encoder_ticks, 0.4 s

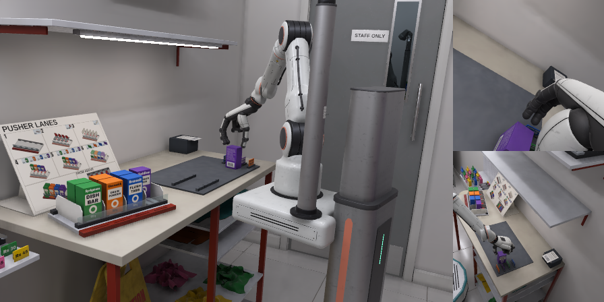R joints 43 20 105 34 43 -89, 573 -322 129, 0 1 -100, 100 5 0, 72, tips 21 19 177, 34 113 178, 9 113 178, -14 57 94, -30 55 85. Torso joints 541. Base. Camera -583 1188 513, 61 -76 -22, -77 -63 5
2533,2274,3238,2439,2538,1034,72,21,19,177,34,113,178,9,113,178,-14,57,94,-30,55,85,541,0,0,2048

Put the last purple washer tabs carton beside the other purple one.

2532,2298,3252,2481,2503,1001,72,21,20,177,34,112,178,9,113,178,-14,57,94,-30,55,85,541,0,0,2048
